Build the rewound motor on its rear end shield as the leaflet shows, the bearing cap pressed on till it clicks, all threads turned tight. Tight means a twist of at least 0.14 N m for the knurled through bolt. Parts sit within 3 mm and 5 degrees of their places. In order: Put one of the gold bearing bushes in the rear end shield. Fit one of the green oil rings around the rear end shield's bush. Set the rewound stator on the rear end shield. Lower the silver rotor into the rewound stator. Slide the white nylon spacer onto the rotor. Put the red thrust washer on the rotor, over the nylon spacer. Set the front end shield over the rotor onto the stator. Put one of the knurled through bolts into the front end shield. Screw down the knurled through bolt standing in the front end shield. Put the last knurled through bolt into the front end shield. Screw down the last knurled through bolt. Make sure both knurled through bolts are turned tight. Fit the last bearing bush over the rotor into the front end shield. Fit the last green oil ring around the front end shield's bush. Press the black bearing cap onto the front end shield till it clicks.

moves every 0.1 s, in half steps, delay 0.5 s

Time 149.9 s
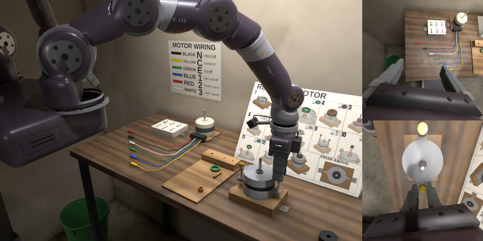C522 R570619431500600500537500593024e522512419 L411574537538587533565500424094e381461491

R498498499502388501500
R498498499502388501500
R498498499500388500500
R497498500501388498500
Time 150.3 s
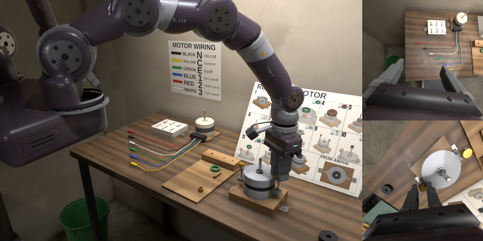C522 R570619431500600500446500584024e522512420 L411574537538587533565500424094e381461491

R497498500501388498500
R497496497500388500500
R498496499500388500500
R497498500502388501500
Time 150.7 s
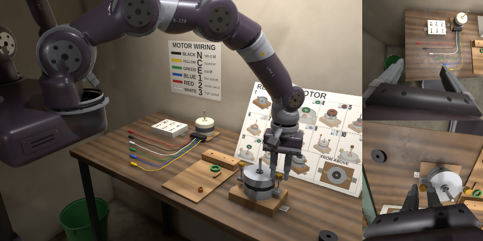C522 R570619431500600500404500527024e522512419 L411574537538587533565500424094e381461491

R497498500502388501500
R498498499501388498500
R498498499501402498487
R497498500500480500500
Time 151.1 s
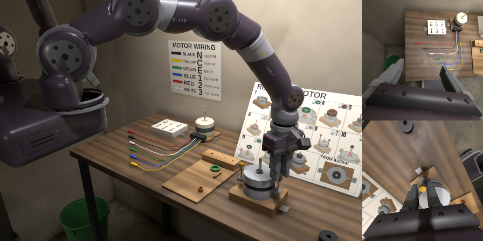C522 R570619431500600500421500439024e522512419 L411574537538587533565500424094e381461491

R497496500500564500500
R497496500500604500500
R497496500498612499500
R497496500498614499500
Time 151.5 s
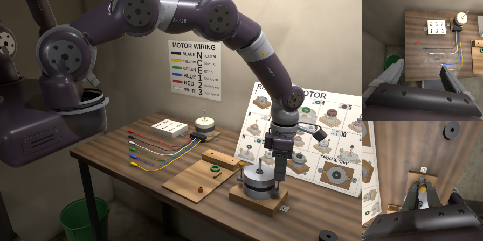C522 R570619431500600500488500401017e522512419 L411574537538587533565500424094e381461491

R497498500500614500500
R499498502500612500500
R499498502500612500500
R499498502500612500500
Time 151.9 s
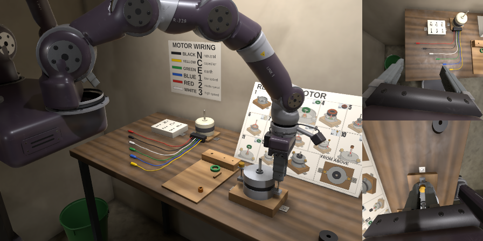C522 R570619431500600500441500419017e522512419 L411574537538587533565500424094e381461491

R499498502500612500500
R499498502498612499500
R500498500498612499500
R500498500500612500500
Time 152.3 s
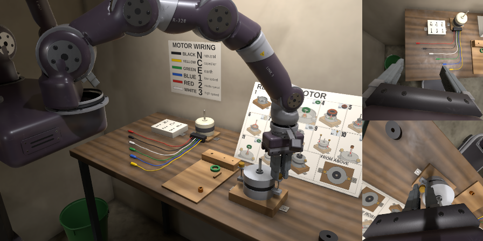C522 R569619430500600500400500500017e522512419 L411574537538587533565500424094e381461492

R500498500501612498500
R500498500500612497500
R500498500498612499500
R500498500500612500500
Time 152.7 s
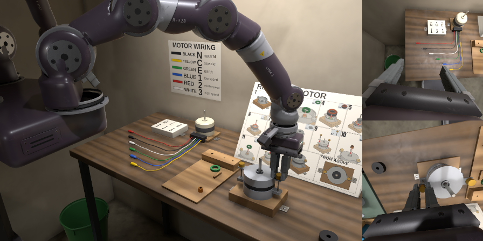C522 R569619431500600499432501574017e522512420 L411574537538587533565500424094e381461492

R500498500500612500500
R500498500498612499500
R500498500498612499500
R500498500500612497500
